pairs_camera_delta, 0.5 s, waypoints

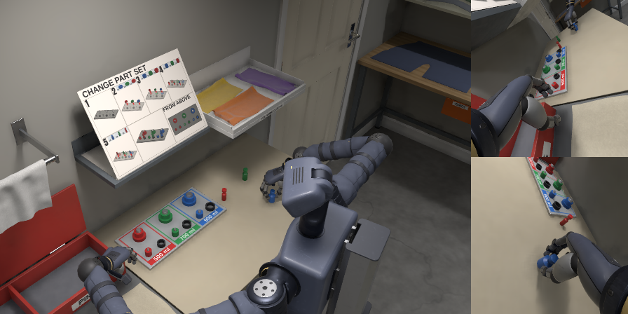R 153 159 2065, -4 79 61, -100 2 -9, 21, tips 15 28 124, 24 63 125, 6 64 125, -10 40 61, -20 40 54. L -357 371 1634, 5 61 79, -34 75 -56, 50, tips 15 -14 124, 23 -79 125, 6 -80 125, -10 -40 66, -21 -39 59. Base. Camera 1431, 4 -79 -62

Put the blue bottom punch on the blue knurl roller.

R: position x=-38 y=-28 z=-34 grip=-15 thumb thumb_x=+2 thumb_y=+15 thumb_z=-4 index index_x=-1 index_y=-9 index_z=-3 middle middle_x=+0 middle_y=-8 middle_z=-3 ring ring_x=+0 ring_y=+0 ring_z=-3 little little_x=+0 little_y=+1 little_z=-3 | L: position x=+0 y=+0 z=+0 grip=+1 thumb thumb_x=+0 thumb_y=+0 thumb_z=+0 index index_x=+0 index_y=+0 index_z=+0 middle middle_x=+1 middle_y=+0 middle_z=+0 ring ring_x=+0 ring_y=+0 ring_z=-1 little little_x=+0 little_y=+0 little_z=+0 | base forward=+0 left=+0 turn_left=-0.1
